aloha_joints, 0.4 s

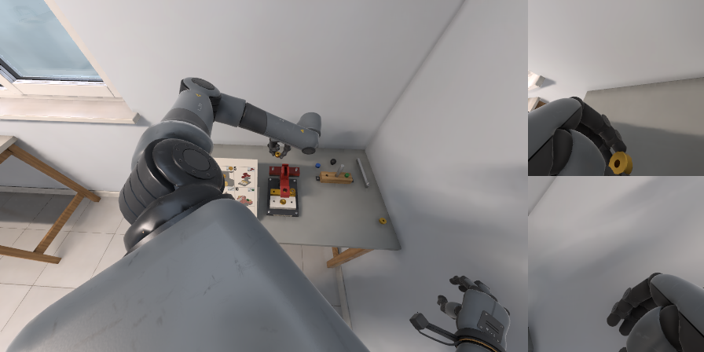R joints -23 48 -26 128 -33 -39 72, 469 -236 1005, 48 0 -88, 88 0 48, 36, tips 17 20 123, 26 73 125, 6 73 124, -13 40 66. L joints 46 71 -72 101 60 -100 139, 483 422 954, -20 -4 -98, 16 -99 1, 19, tips 17 -29 124, 25 -67 125, 6 -64 124, -14 -42 56. Torso joints 793. Base. Head 50 55. Camera 97 56 1537, 37 44 -82, 77 -64 0
[0.803, 1.245, -1.252, 1.767, 1.049, -1.749, 2.426, 0.20, 0.017, -0.029, 0.124, 0.025, -0.067, 0.125, 0.006, -0.064, 0.124, -0.014, -0.042, 0.056, -0.403, 0.844, -0.459, 2.239, -0.576, -0.688, 1.254, 0.38, 0.017, 0.020, 0.123, 0.026, 0.073, 0.125, 0.006, 0.073, 0.124, -0.013, 0.040, 0.066, 0.793, 0.000, 0.000, 0.000, 0.877, 0.959]

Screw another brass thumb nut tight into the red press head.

[0.866, 1.163, -1.291, 1.881, 0.944, -1.801, 2.356, 0.04, 0.018, -0.044, 0.120, 0.024, -0.059, 0.123, 0.006, -0.057, 0.122, -0.013, -0.042, 0.057, -0.402, 0.846, -0.459, 2.242, -0.573, -0.690, 1.254, 0.38, 0.017, 0.021, 0.123, 0.026, 0.073, 0.125, 0.006, 0.073, 0.124, -0.013, 0.040, 0.066, 0.792, 0.000, 0.000, 0.000, 0.877, 0.959]
